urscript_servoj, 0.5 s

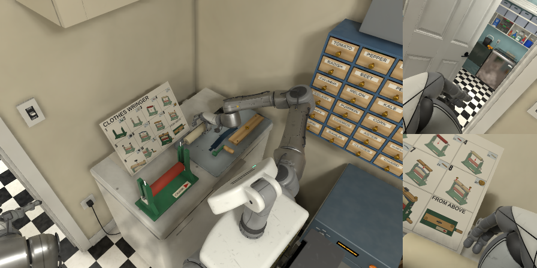R joints 74 88 -94 101 -149 15 -92, 661 -410 50, 34 21 -91, 94 -2 35, 52, tips 13 17 134, 26 84 136, 7 85 135, -11 44 71. L joints 31 52 22 129 51 -93 98, 605 420 377, 62 -65 -44, -69 -72 7, 104, tips 9 10 133, 25 -112 135, 6 -113 135, -11 -113 131. Torso joints 679. Base. Camera -74 335 1124, 47 -49 -73, -71 -70 1
servoj([1.2954, 1.5323, -1.6458, 1.7686, -2.6080, 0.2552, -1.6089]) # right
rq_move(128) # right
set_thumb([0.013, 0.017, 0.134]) # right
set_index([0.026, 0.084, 0.136]) # right
set_middle([0.007, 0.085, 0.135]) # right
set_ring([-0.011, 0.044, 0.071]) # right
servoj([0.5347, 0.9004, 0.3841, 2.2508, 0.8982, -1.6312, 1.7161]) # left
rq_move(0) # left
set_thumb([0.009, 0.010, 0.133]) # left
set_index([0.025, -0.112, 0.135]) # left
set_middle([0.006, -0.113, 0.135]) # left
set_ring([-0.011, -0.113, 0.131]) # left
set_torso([0.679])
set_base([0.000, 0.000, 0.0000])

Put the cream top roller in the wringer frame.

servoj([1.1663, 1.5104, -1.5217, 1.7490, -2.6152, 0.2632, -1.6449]) # right
servoj([0.5342, 0.8993, 0.3828, 2.2500, 0.8963, -1.6298, 1.7155]) # left
set_base([0.000, 0.000, -0.0001])
